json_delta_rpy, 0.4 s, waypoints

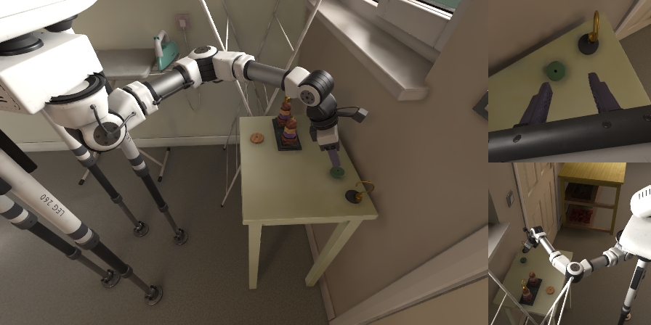R 846 178 120, 45 1 -89, 1 -100 0, 54. Base. Camera 707 -333 580, -18 66 -73, 97 25 -2

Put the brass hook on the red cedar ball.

{"arm": {"position": {"x": 57.4, "y": -53.0, "z": -19.4}, "rotation": {"roll": -0.4, "pitch": 1.8, "yaw": -10.5}}, "base": {"forward": -0.1, "left": 0.0, "turn_left": 0.0}}
